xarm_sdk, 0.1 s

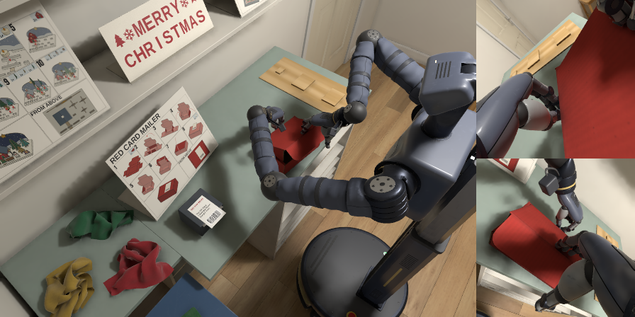R 387 -30 1007, 0 0 -100, 100 -8 0, 96, tips 15 -9 124, 21 103 125, 4 106 125, -13 103 122, -28 102 104. L 575 -60 917, 0 -17 -98, 1 98 -17, 0, tips 15 -44 124, 23 -52 125, 6 -52 125, -10 -41 61, -22 -41 55. Base. Camera 82 852 2033, 37 -48 -79, -79 -61 0
right.set_servo_cartesian([386.7, -29.8, 1007.1, 179.9, 0.0, 85.4])
right.set_gripper_position(850)
right.move_thumb(15.0, -8.5, 124.0)
right.move_index(21.4, 103.3, 125.0)
right.move_middle(3.7, 105.6, 125.3)
right.move_ring(-12.9, 103.3, 122.0)
right.move_little(-28.1, 101.6, 103.8)
left.set_servo_cartesian([575.0, -60.1, 917.3, -170.1, 0.1, 179.6])
left.set_gripper_position(0)
left.move_thumb(15.0, -43.9, 123.5)
left.move_index(23.5, -52.2, 125.2)
left.move_middle(6.5, -52.5, 124.9)
left.move_ring(-10.4, -41.0, 60.6)
left.move_little(-21.6, -40.5, 54.9)
base.move(0.0, 0.0, 0.0)

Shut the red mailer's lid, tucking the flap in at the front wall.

right.set_servo_cartesian([386.2, -29.4, 1007.2, 180.0, 0.0, 85.4])
right.set_gripper_position(848)
right.move_thumb(15.0, -7.6, 124.0)
right.move_index(20.9, 101.1, 125.1)
right.move_middle(3.7, 103.7, 125.4)
right.move_ring(-13.0, 103.2, 122.0)
right.move_little(-28.1, 101.1, 104.4)
left.set_servo_cartesian([574.5, -60.0, 917.2, -170.0, 0.0, 179.6])
left.move_thumb(15.2, -47.3, 122.5)
left.move_index(22.9, -50.4, 124.2)
left.move_middle(6.6, -51.4, 123.9)
left.move_ring(-10.5, -41.1, 60.8)
left.move_little(-21.2, -40.5, 54.9)
base.move(-0.1, 0.0, 0.0)
